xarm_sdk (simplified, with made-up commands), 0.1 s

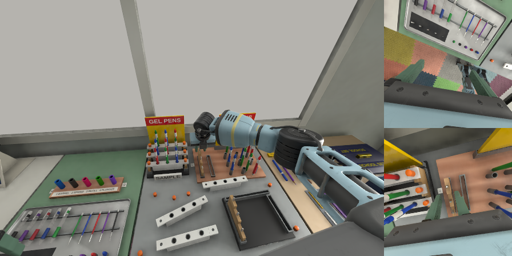R 631 -215 118, 28 -5 -96, -16 -99 0, 32. L 327 382 236, 1 0 -100, 0 -100 0, 110. Base. Head -16 36. Camera 120 -24 647, 78 -22 -59, -27 -96 0
right.set_servo_cartesian([631.0, -214.8, 117.6, 179.7, -16.5, -9.1])
right.set_gripper_position(244)
left.set_servo_cartesian([326.9, 382.1, 236.5, -179.7, -0.4, 0.0])
left.set_gripper_position(850)
base.move(0.0, 0.0, 0.0)
head.move(-15.9, 36.1)

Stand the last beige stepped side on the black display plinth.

right.set_servo_cartesian([631.7, -216.0, 102.6, 179.7, -16.5, -9.6])
left.set_servo_cartesian([326.8, 382.1, 236.5, -179.7, -0.4, 0.0])
head.move(-16.0, 36.2)
